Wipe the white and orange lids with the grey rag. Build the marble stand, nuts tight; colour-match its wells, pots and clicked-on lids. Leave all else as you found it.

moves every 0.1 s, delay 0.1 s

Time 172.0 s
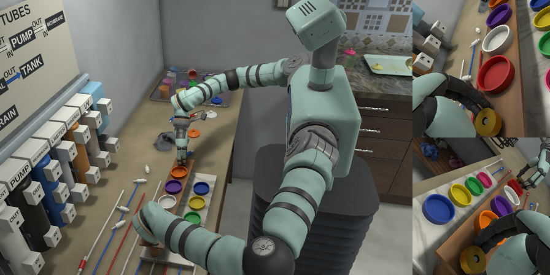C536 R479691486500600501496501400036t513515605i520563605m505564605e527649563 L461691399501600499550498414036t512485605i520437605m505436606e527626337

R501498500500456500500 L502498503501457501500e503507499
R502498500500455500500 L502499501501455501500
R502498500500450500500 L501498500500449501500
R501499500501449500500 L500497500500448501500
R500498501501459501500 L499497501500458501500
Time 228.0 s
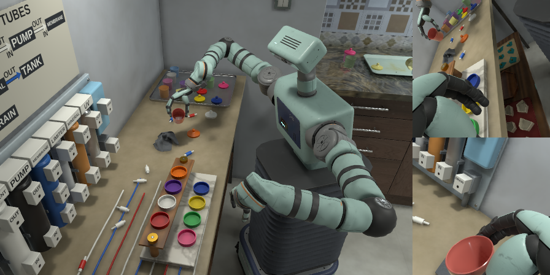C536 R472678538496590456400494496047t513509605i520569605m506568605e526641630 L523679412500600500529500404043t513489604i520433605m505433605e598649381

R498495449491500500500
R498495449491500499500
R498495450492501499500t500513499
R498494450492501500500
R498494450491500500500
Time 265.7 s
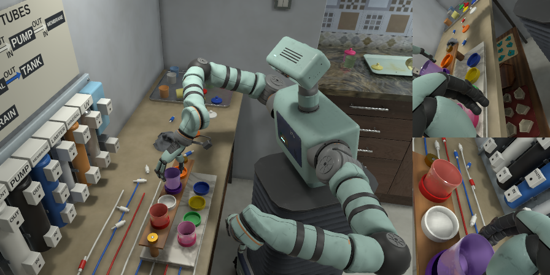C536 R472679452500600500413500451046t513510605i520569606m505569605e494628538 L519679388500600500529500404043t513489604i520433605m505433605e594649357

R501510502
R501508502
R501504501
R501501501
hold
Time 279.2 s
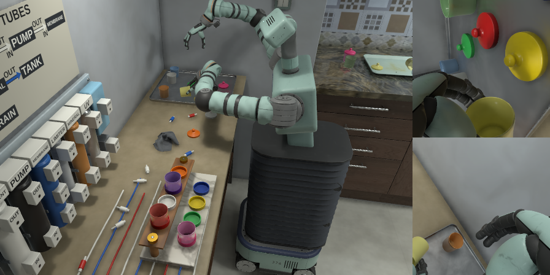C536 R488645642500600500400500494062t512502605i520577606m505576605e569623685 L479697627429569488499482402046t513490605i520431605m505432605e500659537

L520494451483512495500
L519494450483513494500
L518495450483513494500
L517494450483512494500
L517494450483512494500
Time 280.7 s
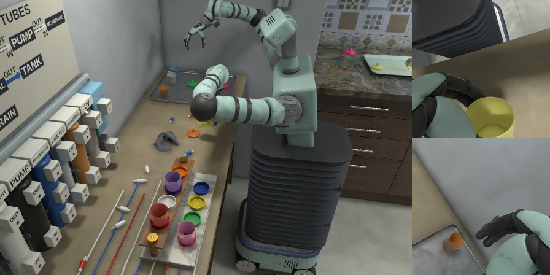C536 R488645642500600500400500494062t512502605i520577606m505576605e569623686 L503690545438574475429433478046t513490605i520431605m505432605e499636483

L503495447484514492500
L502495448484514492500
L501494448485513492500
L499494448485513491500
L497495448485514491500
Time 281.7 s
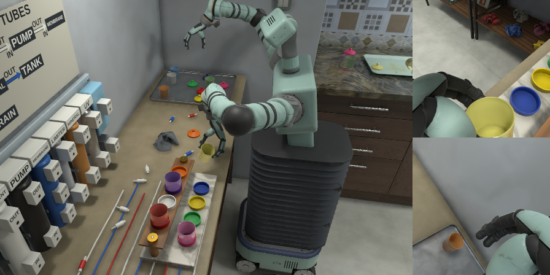C536 R488645642500600500400500494062t512502605i520577606m505576605e569623686 L501685488446576465421467551046t513490605i520431605m505432605e525627450

L490495449486513492500e528502481
L489498449487514491500e527509482
L489503450487514491500
L491512455488512492500
L493519462490510493500
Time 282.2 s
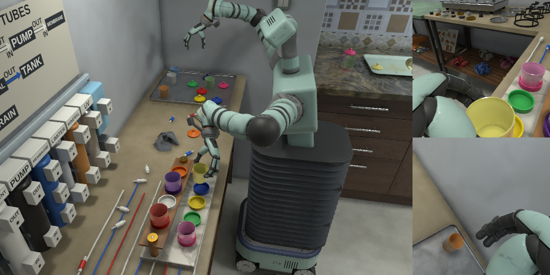C536 R488644642500600500400500494062t512502605i520577606m505576605e569623686 L495685460449577461434495575046t513490605i520431605m505432605e542630439

L495520476493507496500
L498518489
L500510497499501500500
hold
Lt502488499i499506500
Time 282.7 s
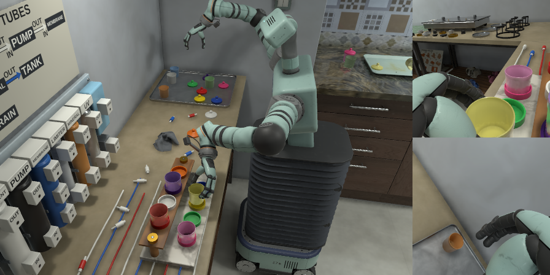C536 R488645642500600500400500494062t512502605i520577606m505576605e569623686 L492695448451576458442507581046t513490605i520431605m505432605e544634437

L502498500
L502499500
L502502500
L502506500t501487498i499507499
L502509500
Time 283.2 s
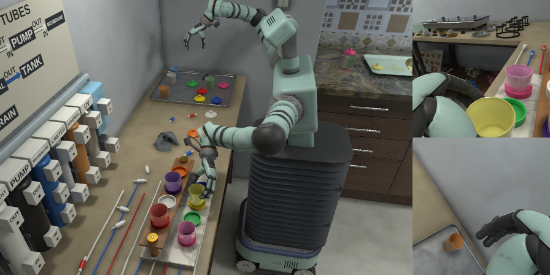C536 R488645642500600500400500494062t512502605i520577606m505576605e569623686 L493695448450576458442507581046t514490605i520431605m505432605e544634437

L502509501
L501507501
L501504500t500488499
L501501500i499506500m500505499
Lt499489499
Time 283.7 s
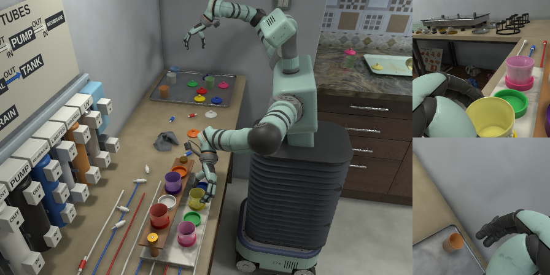C536 R488645642500600500400500494062t512502605i520577606m505576605e569623686 L493700448450576458442507581046t514490604i520431605m505432605e541634438

hold
hold
R497504507500503500500t500494500i500506500m500507500 Lt500494500i500503500m500502500
R493510516501507501500 Lt501500500i500500499m500501500
R488517526502512501500t500495500 Lt500501500i500499500m500499500
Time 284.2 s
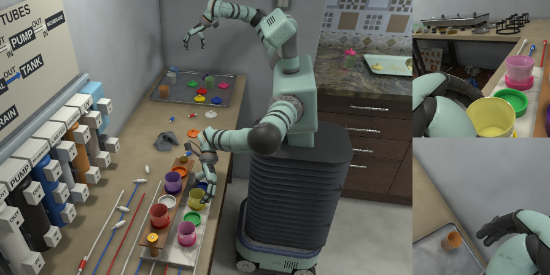C536 R487646644500600500400500497068t512499605i520580606m505580605e569624686 L493701448450576458442507581047t514491604i520431605m505432605e541634438

R484522533502516502500 L501497500t500501500i500498500m500498500
R482526537502517503500i500501500 L501488500t499502500i500498500m500497500
R482527538502518503500 L501478500501499501500t500503500i500497500m500497500
R482527539502519503500 L501470502503496502500t499507500i500493500m500492500
R482527539503518503500 L500466503506492503500i500495500
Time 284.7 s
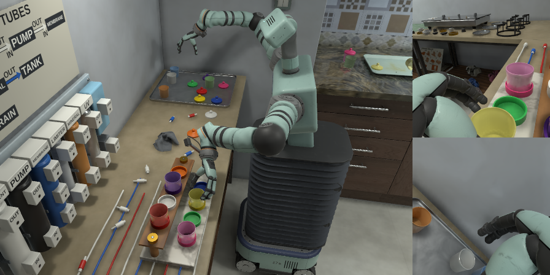C536 R477660663497600504404496528075t512496605i520583606m505583605e568628687 L493694449450576459441505581053t514494605i520427605m505429605e544634437

R481527538503518503500 L497470506512485505500t499504500
R481527538502518503500 L496477508516478507500
R481527538502518504500e484510496 L495482509518475508500
R481527538502519504500e481510494 L496485509518474508500
R481527538502519504500 L497488508517473507500
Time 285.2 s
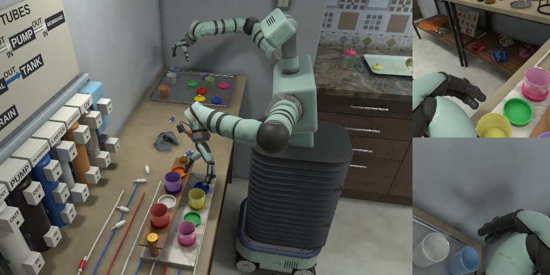C536 R466676685494599509419490558075t512496605i520583606m505583605e562634687 L491681453455582463418478552064t513499605i520423605m505422605e547632437

R482527538502518505500 L497490508517473506500
R482529536502517505500 L496492509517473506500
R484530532502515504500 L496492509516473506500
R489526522502510503500 L496493509515473506500
R495519511501506502500 L496494509515472506500
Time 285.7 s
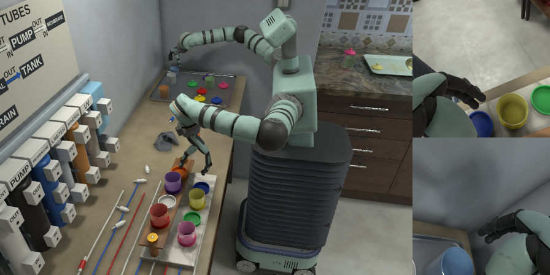C536 R456692704491599513442484580075t512496605i520583606m505583605e550643682 L488677458463588469409460495064t513499605i520423605m505422605e546631438

R499509504 L497495508515471505500
L497495508515471505500
L496495508514471504500
L496496509513471504500
L496497509513471503500
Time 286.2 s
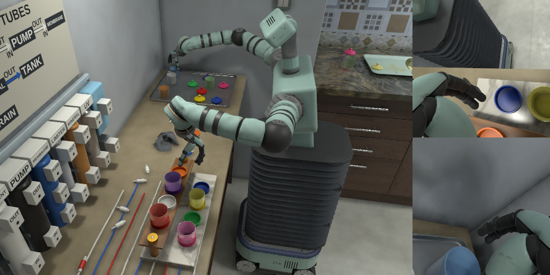C536 R455696706491599514445483582075t512496605i520583606m505583605e547646681 L486676463471593475432462437064t513499605i520423605m505422605e548631437

L496496509512471503500
L497496509512470503500
L497497509511470502500
L497497509511470502500e509507496
L496497509510470502500e510508496
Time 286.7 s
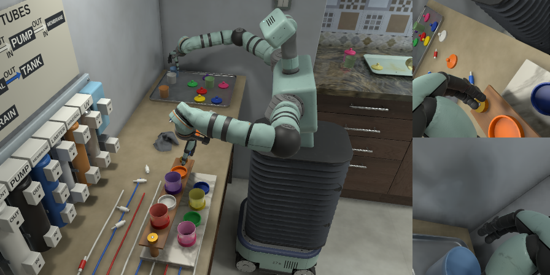C536 R455696706491599514445483582075t512496605i520583606m505583605e547646681 L483675468479596482482478404064t513499605i520423605m505422605e554633435

L496497509510469501500e512508496
L497497509510469500500
L497497509509469500500
L496498509508469499500
L496498509507469499500
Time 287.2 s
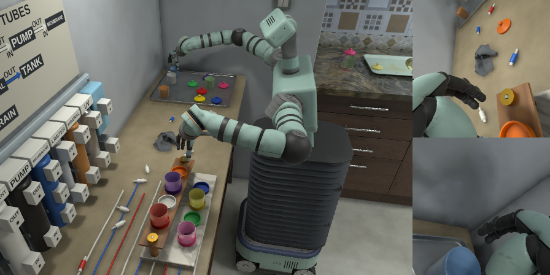C536 R455696706491599514445483582075t512496605i520583606m505583605e547646681 L481674473488599489541495409064t513499605i520423605m505422605e561638432

L497498509507469499500
L497499509507468498500
L496500509506468497500
L496501509505469497500e493497501
L497502508504471497500
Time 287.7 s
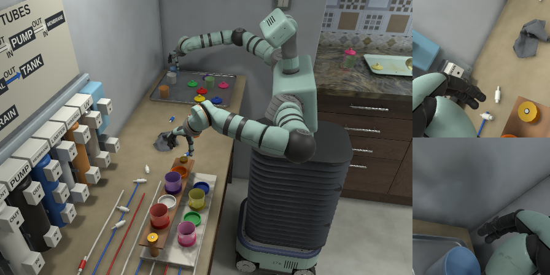C536 R455696706491599514445483582075t512496605i520583606m505583605e547646681 L478674478496600496586501448064t513499605i520423605m505422605e564636432

L498504506503477498500
L499506505502485499500
L500503502501493499500
L501500500501498500500
hold
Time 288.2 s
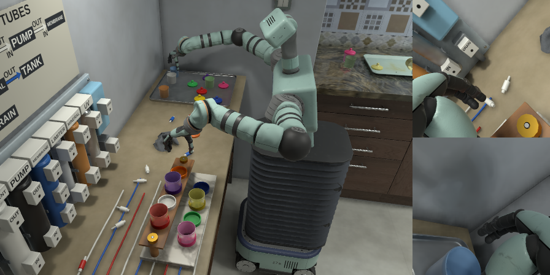C536 R455696706491599514445483582075t512496605i520583606m505583605e547646681 L477677481500600500597500477064t513499605i520423605m505422605e561635433

hold
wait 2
L501498501
R501499501 L501498502
hold
hold
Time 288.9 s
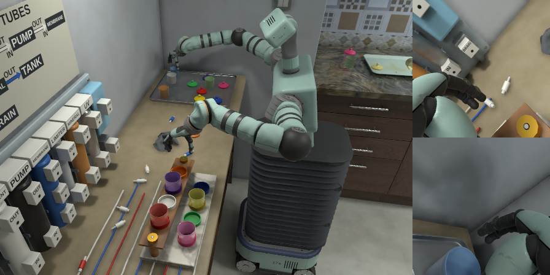C536 R455696706491599514445483582075t512496605i520583606m505583605e547646681 L477677481500600500597500477064t513499605i520423605m505422605e561635433

hold
R502503500t500505500i500495500m500495500
R502507500t500510500i500490500m500489500
R502510500t500511500i500489500m500488500
R502510500t500510500i500490500m500489500
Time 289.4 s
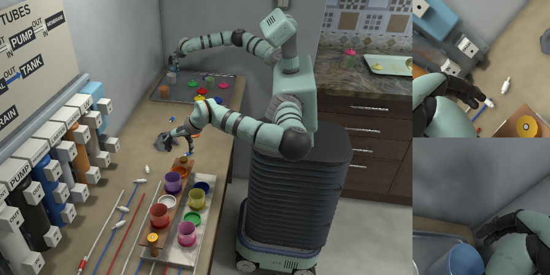C536 R455699706491599514445483582061t512502605i520576606m505576605e547647681 L477677481500600500597500477064t513499605i520423605m505422605e561635433

R501507500t500503500i500497500m500495500
R501505500t500503500i500496500m500496500
Rt500501500i499500500m500499500
Rt501505500i499498500m500497500
Rt501510499i499497499m500496499
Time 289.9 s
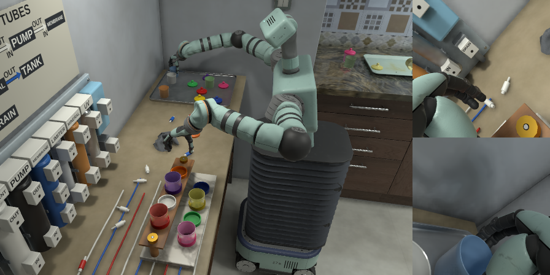C536 R455703706491599514445483582050t512508605i520570606m505569605e547649681 L477677481500600500597500477064t513499605i520423605m505422605e561635433

Ri500496499m500495499
Rt500511499i500494500m500493499
Ri500493500m500492499
Rt500511499
Rm500493499
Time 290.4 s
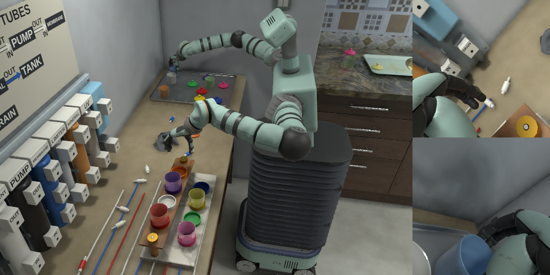C536 R455703706491599514445483582047t513509605i520569606m505568605e547649681 L477677481500600500597500477064t513499605i520423605m505422605e561635433

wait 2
R502489499 L502492500
R502478498 L502485500
R505469493500497500500 L501478500
R508463487500494499500e508480503 L501474500
R512463480499491498500 L501477500
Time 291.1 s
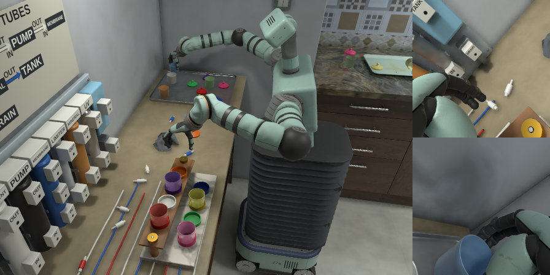C536 R455697706490599514444483581047t513509605i520569606m505568605e549645682 L477673481500600500597500477064t513499605i520423605m505422605e561635433

R515465474499488497500 L501483500
R517467468499485496500 L501491499
R519469464499483496500
R520470462498482496500
R521472461498482496500
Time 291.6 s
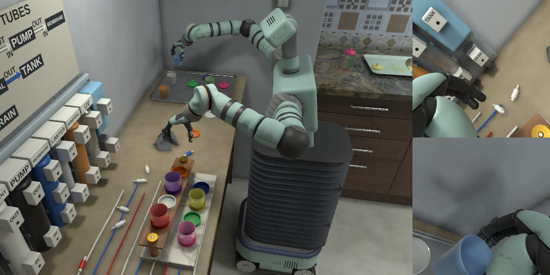C536 R464676690492599511425487564047t513509605i520569606m505568605e559635686 L477665481500600500597500477064t513499605i520423605m505422605e560634433

R521473461498482496500
R521473461498482496500
R521472461497481496500
R521472460497481497500
R521473460497481497500 L502498501
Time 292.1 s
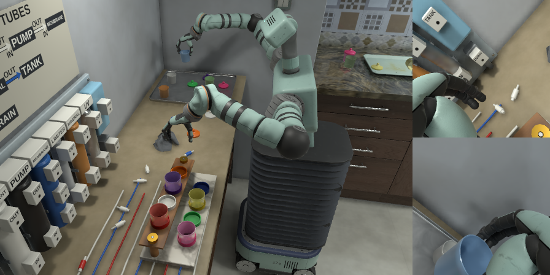C536 R475662668496600507407494535047t513509605i520569606m505568605e567629687 L477665481500600500597500477064t513499605i520423605m505422605e560634433

R521473461497481497500
R520473462497482497500 L501498500
R519475464497483498500
R515480472498487498500
R510486482498491498500
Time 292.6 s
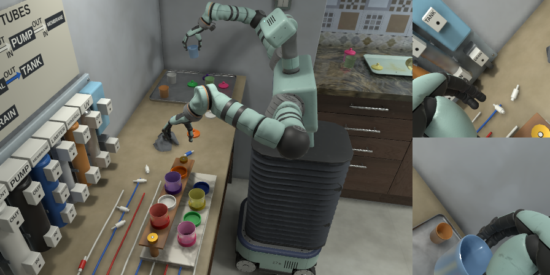C536 R486648647499600502400499502047t513509605i520569606m505568605e569625686 L477664481500600500597500477064t513499605i520423605m505422605e560634433

R505492490
hold
hold
hold
B500501504
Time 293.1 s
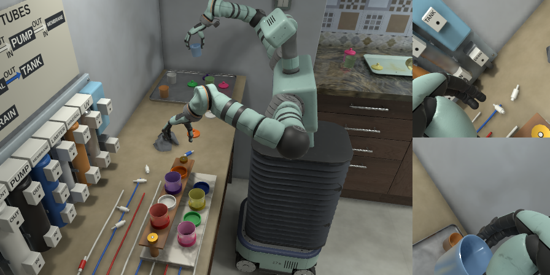C536 R488644642500600500400500494047t513509605i520569606m505568605e568624686 L477665481500600500597500477064t513499605i520423605m505422605e560634433

B499506515
B497513530
B496519544
B495523556
B494526564
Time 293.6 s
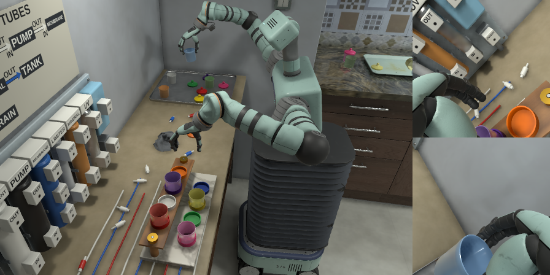C536 R480645623500600499401500483047t513509605i520569606m505568605e558624677 L486664462500600500599500487064t513499605i520423605m505422605e571634425

B493528568
B493528568
B493527564
Rt499511499i500495500 B494524557
B496519546
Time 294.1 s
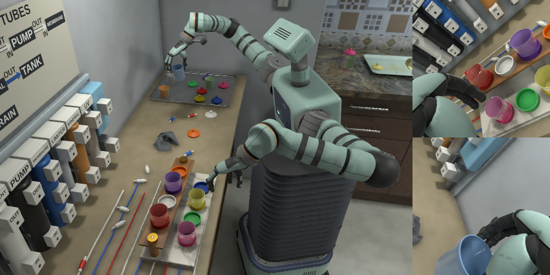C536 R470644578501600500408501461047t513509605i520569606m505568605e532624646 L513665423500600500599500510064t513499605i520423605m505422605e607634406

B498513532
B499506517
hold
hold
hold
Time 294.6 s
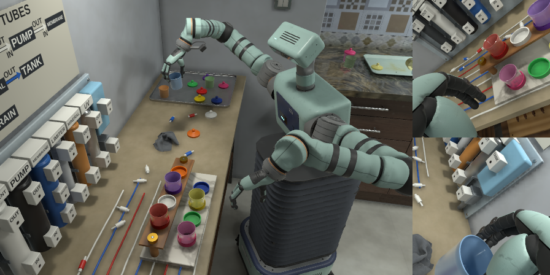C536 R469644558501600500413500452047t511509605i521568606m505568605e523624632 L528664408500600500598500521064t513499605i520423605m505422605e623634400

hold
hold
Rt501510499m500494499
hold
R501499502
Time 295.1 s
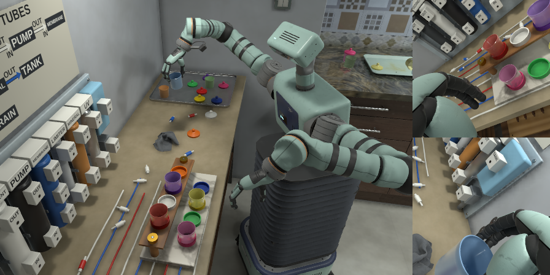C536 R469644558500600500413500452047t511509605i521568606m505568605e523624632 L528665408500600500598500521064t513499605i520423605m505422605e623634401

hold
Rt502510499i499496499
R503500495500497500500
R505504486499493500500
R508508474498488499500m500495499
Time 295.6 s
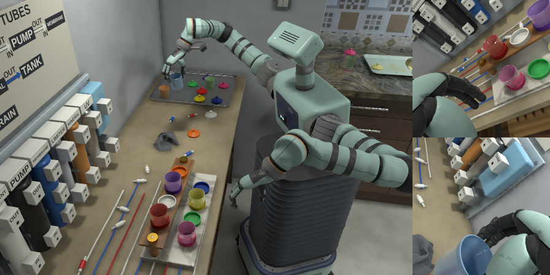C536 R470645557500600500414500449047t513509604i520568605m505568605e522624632 L528664408500600500598500521064t513499605i520423605m505422605e623634401

R511512464498482499500
R514515457498478500500t500509500
R515516454497477500500
R515516453496477499500i500497500
R514516453496477499500t500511499i500496500
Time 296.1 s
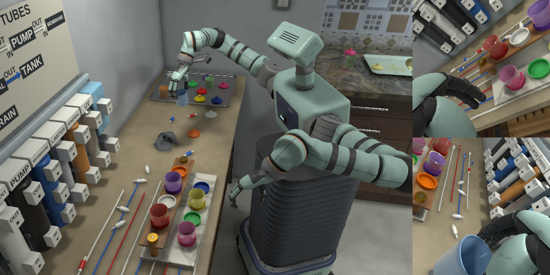C536 R476653534502600497439499421047t513508605i520568605m505567605e514627624 L528665408500600500598500521064t513499605i520423605m505422605e623634401

R514516453496476500500t500512499m500494499
R515516453496476501500i500495500
R515516453496477501500t500512499
R514516453496477501500t500511499
R514516453496477501500
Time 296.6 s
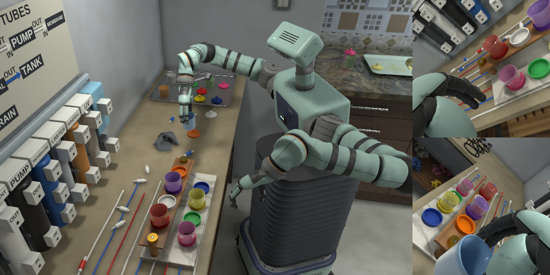C536 R483662510505600493475494403047t513509605i521568605m506568605e501637606 L528665408500600500598500521064t513499605i520423605m505422605e623634401

R515516454496477501500e489521455
R515516454495477501500e493521453
R514516454495477502500
R514519456495478502500
R513524458496480502500
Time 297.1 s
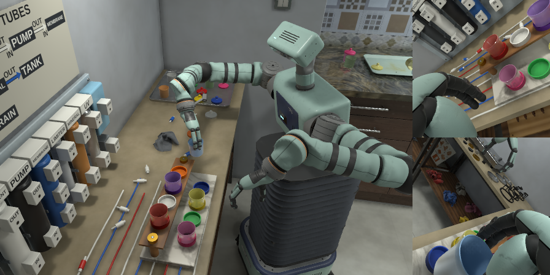C536 R491673481507599488524486404047t513509605i521568605m506568605e496648580 L528665408500600500598500521064t513499605i520423605m505422605e623634401

R511530465496483502500t500510499i499496500m499495499
R509536474497487502500
R506534485498492502500
R503526495499496501500t500511499
R501514500
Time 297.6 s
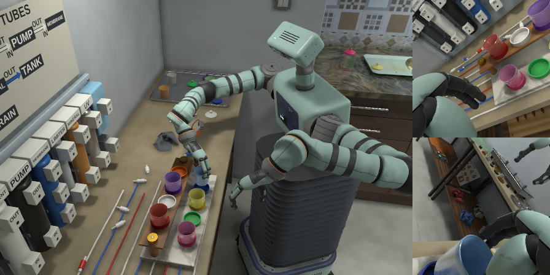C536 R496691465509599485548483414047t513509604i520569606m505568605e500662560 L528665408500600500598500521064t513499605i520423605m505422605e623634401

R501504501
R501499501
hold
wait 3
R500498502
hold
